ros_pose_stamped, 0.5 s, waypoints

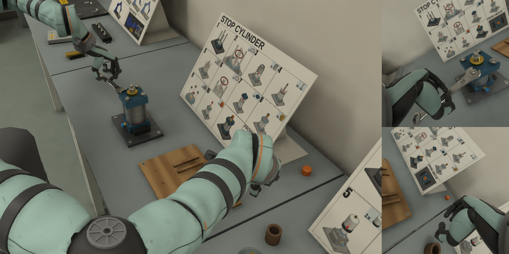R 583 -343 108, 0 0 -100, 94 34 0, 6, tips 15 26 91, 15 53 92, 6 36 62. L 424 195 122, -14 -27 -95, -97 -16 19, 3, tips 15 -27 90, 15 -48 92, 5 -37 52. Camera 221 -711 687, 36 68 -64, 88 -47 0
right_pose: {position: {x: 0.5833, y: -0.3428, z: 0.1084}, orientation: {x: 0.574, y: 0.819, z: 0.000, w: 0.001}}
right_gripper: {position: 0.0064}
right_thumb: {thumb_x: 0.0151, thumb_y: 0.0256, thumb_z: 0.0905}
right_index: {index_x: 0.0148, index_y: 0.0531, index_z: 0.0918}
right_middle: {middle_x: 0.0056, middle_y: 0.0361, middle_z: 0.0625}
left_pose: {position: {x: 0.4241, y: 0.1954, z: 0.1223}, orientation: {x: 0.759, y: -0.632, z: 0.034, w: 0.152}}
left_gripper: {position: 0.0029}
left_thumb: {thumb_x: 0.0148, thumb_y: -0.0271, thumb_z: 0.0903}
left_index: {index_x: 0.0153, index_y: -0.0479, index_z: 0.0921}
left_middle: {middle_x: 0.0052, middle_y: -0.0374, middle_z: 0.0525}

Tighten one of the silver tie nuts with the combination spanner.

right_pose: {position: {x: 0.5831, y: -0.3429, z: 0.1084}, orientation: {x: 0.574, y: 0.819, z: 0.000, w: 0.001}}
right_gripper: {position: 0.0062}
right_thumb: {thumb_x: 0.0149, thumb_y: 0.0248, thumb_z: 0.0904}
right_middle: {middle_x: 0.0056, middle_y: 0.0362, middle_z: 0.0626}
left_pose: {position: {x: 0.4339, y: 0.1963, z: 0.1233}, orientation: {x: 0.715, y: -0.682, z: 0.022, w: 0.153}}
left_gripper: {position: 0.0004}
left_thumb: {thumb_x: 0.0153, thumb_y: -0.0333, thumb_z: 0.0867}
left_index: {index_x: 0.0167, index_y: -0.0435, index_z: 0.0898}
left_middle: {middle_x: 0.0052, middle_y: -0.0374, middle_z: 0.0524}
